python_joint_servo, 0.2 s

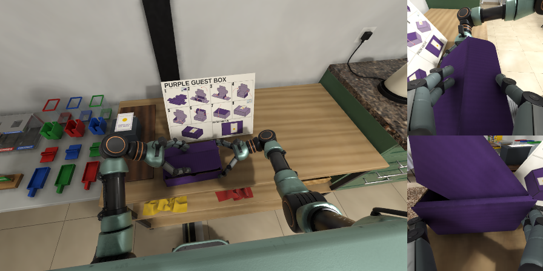R joints 18 10 58 76 -92 -16, 488 -107 844, -4 92 -38, 100 4 0, 126, tips 0 -84 139, 12 86 140, -12 83 141. L joints 3 -6 111 52 -102 19, 430 20 980, 5 -83 -56, -100 -4 -3, 72, tips 0 45 146, 12 -44 147, -12 -44 147. Torso joints 780. Base. Head -7 54. Camera 127 -9 1532, 58 -7 -81, -12 -99 0
right.servo_j([0.316, 0.168, 1.008, 1.325, -1.600, -0.275])
right.gripper.move(0.126)
right.move_thumb(0.000, -0.084, 0.139)
right.move_index(0.012, 0.086, 0.140)
right.move_middle(-0.012, 0.083, 0.141)
left.servo_j([0.048, -0.102, 1.940, 0.903, -1.782, 0.324])
left.gripper.move(0.072)
left.move_thumb(0.000, 0.045, 0.146)
left.move_index(0.012, -0.044, 0.147)
left.move_middle(-0.012, -0.044, 0.147)
torso.move(0.780)
base.move(0.000, 0.000, 0.000)
head.move(-0.121, 0.942)

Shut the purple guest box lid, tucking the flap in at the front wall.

right.servo_j([0.317, 0.168, 1.007, 1.324, -1.601, -0.275])
right.move_thumb(0.000, -0.075, 0.144)
right.move_index(0.012, 0.077, 0.145)
right.move_middle(-0.012, 0.075, 0.145)
left.servo_j([-0.017, -0.141, 1.976, 0.838, -1.686, 0.170])
left.move_thumb(0.000, 0.045, 0.145)
